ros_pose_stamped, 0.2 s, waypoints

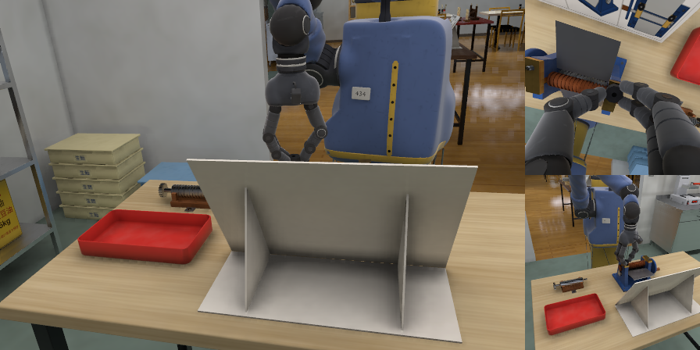R 769 -38 175, 1 0 -100, 42 -91 0, 19, tips 0 -21 177, 15 20 178, -15 21 178. Camera 1589 312 492, -82 -43 -38, -44 89 -7
pose: {position: {x: 0.7691, y: -0.0381, z: 0.1749}, orientation: {x: 0.977, y: 0.213, z: 0.003, w: 0.001}}
gripper: {position: 0.0195}
thumb: {thumb_x: 0.0000, thumb_y: -0.0213, thumb_z: 0.1765}
index: {index_x: 0.0152, index_y: 0.0205, index_z: 0.1778}
middle: {middle_x: -0.0152, middle_y: 0.0208, middle_z: 0.1775}

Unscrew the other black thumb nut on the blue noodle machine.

pose: {position: {x: 0.7687, y: -0.0393, z: 0.1766}, orientation: {x: 0.877, y: 0.480, z: 0.003, w: 0.000}}
gripper: {position: 0.0043}
thumb: {thumb_x: 0.0000, thumb_y: -0.0106, thumb_z: 0.1725}
index: {index_x: 0.0152, index_y: 0.0135, index_z: 0.1749}
middle: {middle_x: -0.0152, middle_y: 0.0143, middle_z: 0.1755}
